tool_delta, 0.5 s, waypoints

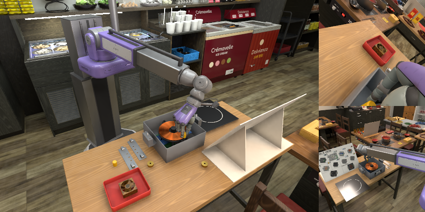R 110 564 649, 0 100 1, -76 1 -65, 0, tips 15 34 122, 16 62 122, 7 33 73, -8 29 65, -17 31 57. Base. Camera 668, 0 54 84, 100 0 0

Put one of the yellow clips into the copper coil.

R500500509501499500501t501507498i501495499m500500500r500500498l501500501
